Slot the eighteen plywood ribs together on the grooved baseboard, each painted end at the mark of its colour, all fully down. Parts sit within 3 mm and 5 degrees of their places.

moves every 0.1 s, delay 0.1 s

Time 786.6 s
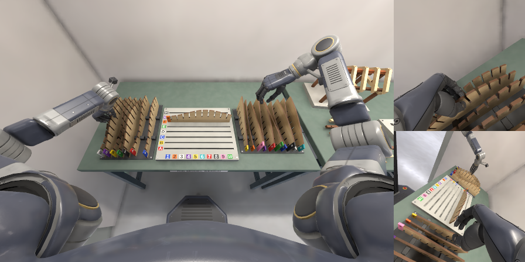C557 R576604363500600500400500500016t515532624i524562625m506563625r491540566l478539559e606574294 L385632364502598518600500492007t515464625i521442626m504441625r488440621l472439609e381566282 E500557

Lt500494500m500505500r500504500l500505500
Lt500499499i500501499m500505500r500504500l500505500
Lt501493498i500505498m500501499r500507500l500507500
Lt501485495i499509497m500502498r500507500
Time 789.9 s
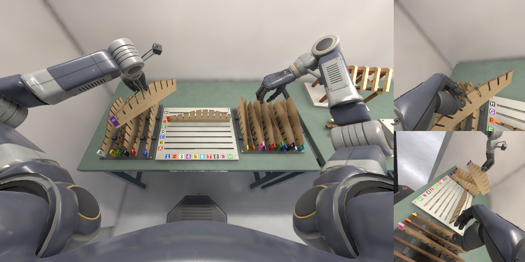C557 R576603363500600500400500500016t515532624i524562625m506563625r491540566l478539559e606574293 L443593373508599514563506422001t516461625i522444627m504446625r487449621l472449609e391545298 E500557

L547499506500518500500e519503518
L546498506500518501500e522504519
L546499506500518501500e523502518
L547499507500518500500e524501517
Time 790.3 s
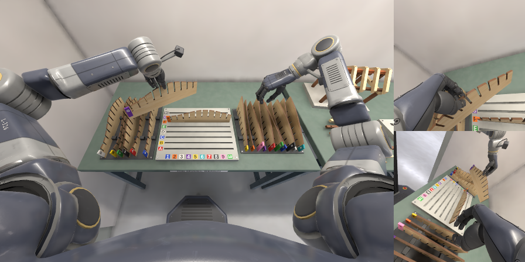C557 R576604363500600500400500500016t515532624i524562625m506563625r491540566l478539559e606574293 L463593376510599510538505408001t516461625i522444627m504446625r487449621l472449609e400546306 E500557

L547498507500518500500e526503517
L547499506500518500500t499478491i498515494r501504498e527504516
L546500506500519500500e528504515
L544503506500518500500
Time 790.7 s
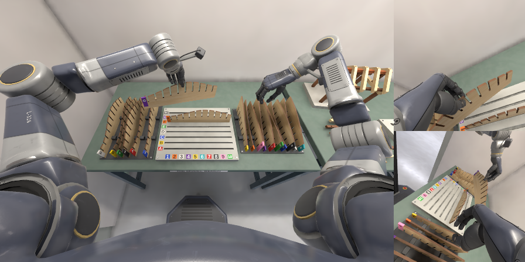C557 R576603363500600500400500500016t515532624i524562625m506563625r491540566l478539559e606574293 L484593379512599506512505401001t516461625i522444627m504446625r487449621l472449609e411547313 E500557

L540507506500516500500
L527514503500511500500
L513518501500505500500
L503512499
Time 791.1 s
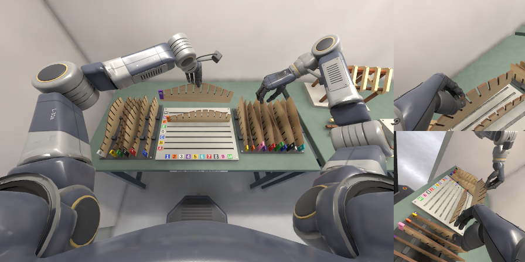C558 R576603363500600500400500500016t515532624i524562625m506563625r491540566l478539559e606573293 L501597382512599502488504401001t516461625i522444626m504446625r487449621l472449609e421550318 E500557

L499504498501501499500
hold
hold
hold
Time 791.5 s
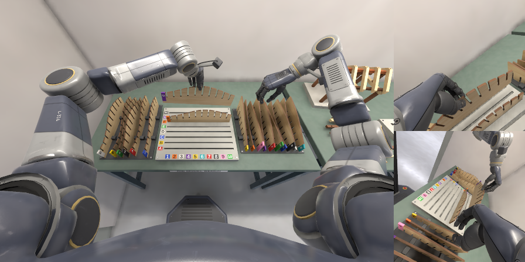C557 R576603362500600500400500500016t515532624i524562625m506563625r491540566l478539559e606574293 L502600382512599503487504401001t515461625i522444626m504446625r487449621l472449609e421553318 E500557

hold
hold
hold
L498498499
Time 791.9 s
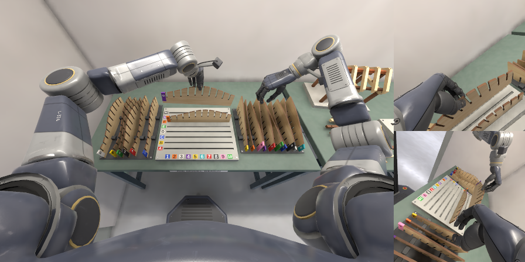C557 R576603363500600500400500500016t515532624i524562625m506563625r491540566l478539559e606574293 L502600382512599503487505401001t515461625i522444626m504446625r487449621l472449609e421553318 E500557

hold
hold
hold
L499512498499501500500e500503500
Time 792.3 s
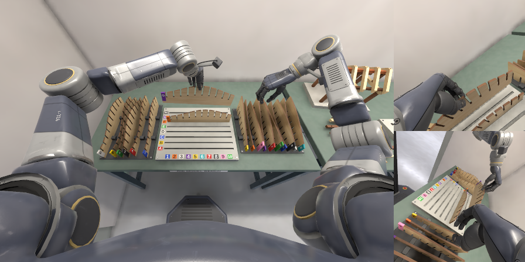C557 R576603363500600500400500500016t515532624i524562625m506563625r491540566l478539559e606574293 L502600382513599503487505401001t515461625i522444626m504446625r487449621l472449609e421553318 E500557

L499527498497503500500
L499538499t498478491m500502500
L499542499499501499500
L499537499e503520499
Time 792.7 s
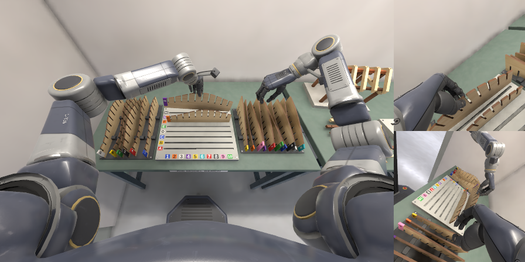C557 R576603363500600500400500500016t515532624i524562625m506563625r491540566l478539559e606573293 L502613382512599499484502401001t515461625i522444626m504446625r487449621l472449609e421557318 E500557

L498527499e502511499
L499518498
L499513498
L500506499
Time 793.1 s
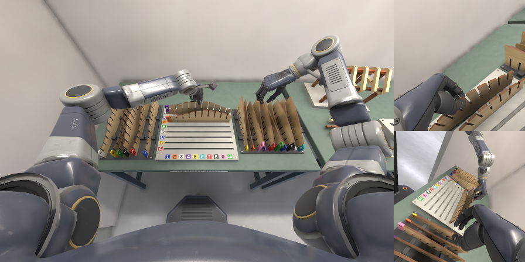C557 R576604362500600500400500500016t515532624i524562625m506563625r491540566l478539559e606574293 L502625382513599499484501401001t515461625i522444626m504446626r487449621l472449609e422564317 E500557

L499502499500498500500
L499501499500497500500
L499501499500497500500
L499500499500497500500
